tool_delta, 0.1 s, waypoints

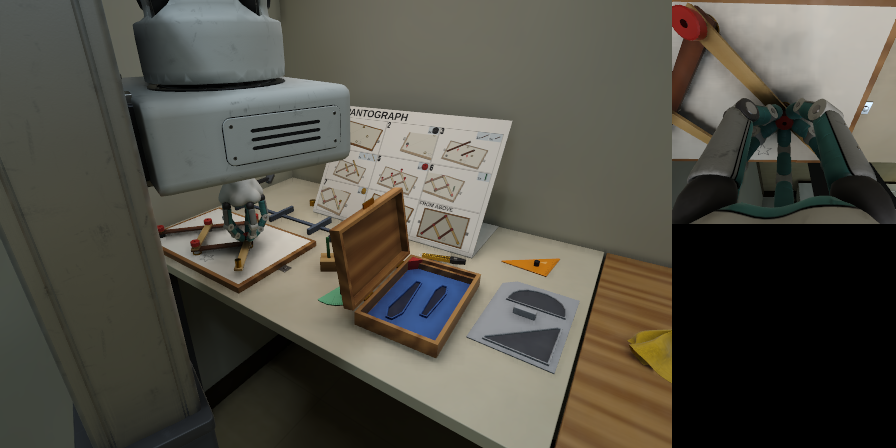R -233 431 864, 0 100 0, 0 0 -100, 18, tips 0 -17 146, 17 -6 146, 11 14 146, -9 13 146, -15 -6 146. Base. Camera 1266, -1 43 90, 100 2 0

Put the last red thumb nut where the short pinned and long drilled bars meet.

R500501502500500522485t500506497i492503496m496494497r505493496l507502497 B500500500
